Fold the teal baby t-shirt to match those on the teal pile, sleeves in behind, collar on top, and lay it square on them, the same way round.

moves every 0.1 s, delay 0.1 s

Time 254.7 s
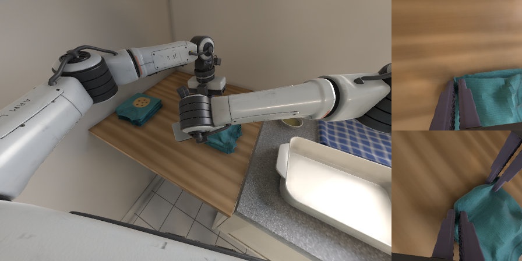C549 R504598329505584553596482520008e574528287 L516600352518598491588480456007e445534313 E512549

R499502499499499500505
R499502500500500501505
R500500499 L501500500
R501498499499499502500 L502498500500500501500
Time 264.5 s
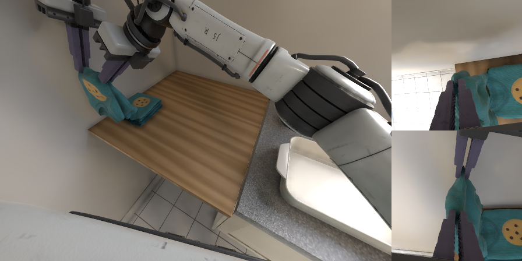C549 R434548339421560515543535583006e545531287 L410547352463591482545535582006e408498295 E512549

hold
hold
hold
hold
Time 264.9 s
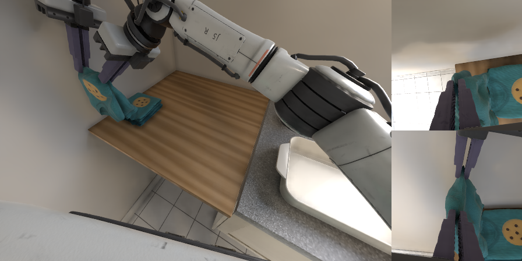C549 R433548339421560515543535583006e545531287 L410547352463591482545535582006e408498295 E512549

hold
hold
hold
hold
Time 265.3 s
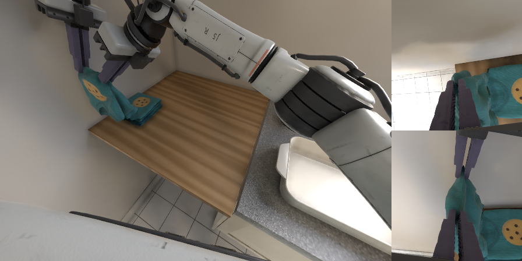C549 R433548339421560515543535583006e545531287 L410547352463591482545535582006e408498295 E512549

hold
hold
R499500498 L499501499
R499501497 L498501497
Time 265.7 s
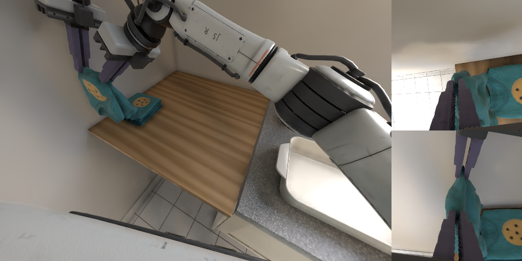C549 R433548339421560515543535583006e545531287 L410547352463591482545535582006e408498295 E512549

R498502497 L498502496
R498503496 L498503496
R498504495 L498504496
R498504496 L497504496
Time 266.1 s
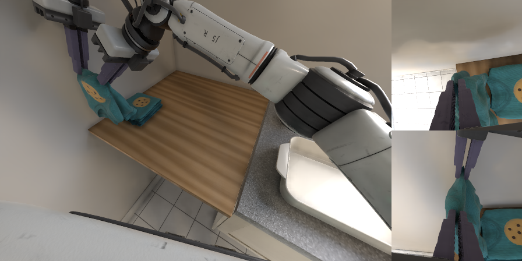C549 R433548338421560515543535583006e545531288 L409548350463591482545535582006e406498294 E512549

R498505496 L497505496
R498506496 L497505496
R498506497 L498506496
R498507497 L499507497
